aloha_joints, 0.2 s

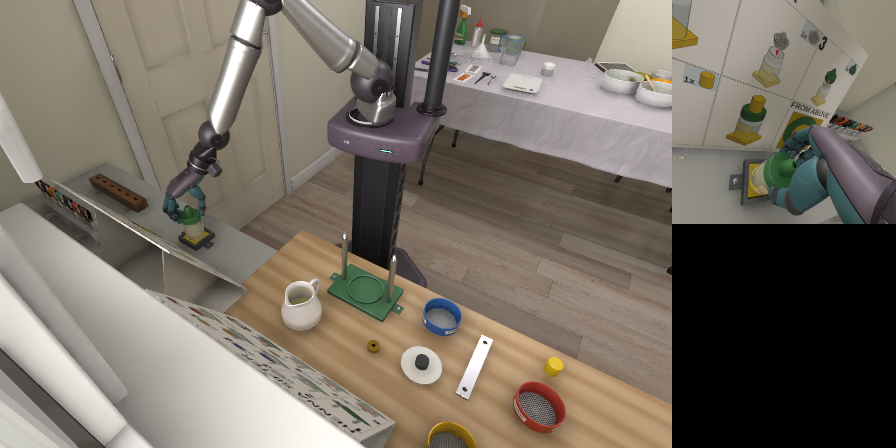R joints 46 49 4 102 -3 -7 -1, 477 -358 93, 1 1 -100, 77 -64 0, 45, tips 14 18 124, 21 77 125, 4 78 125, -13 71 121, -28 73 109. Torso joints 719. Base. Camera 1053 342 771, -69 -31 -66, -41 91 0
[0.811, 0.853, 0.073, 1.772, -0.052, -0.121, -0.025, 0.47, 0.014, 0.018, 0.124, 0.021, 0.077, 0.125, 0.004, 0.078, 0.125, -0.013, 0.071, 0.121, -0.028, 0.073, 0.109, 0.719, 0.000, 0.000, 0.000]

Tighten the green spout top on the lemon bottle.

[0.327, 0.915, -0.419, 1.754, 0.378, -0.033, 0.211, 0.32, 0.018, 0.050, 0.115, 0.020, 0.058, 0.121, 0.005, 0.066, 0.122, -0.013, 0.071, 0.121, -0.028, 0.073, 0.109, 0.718, 0.000, 0.000, 0.000]
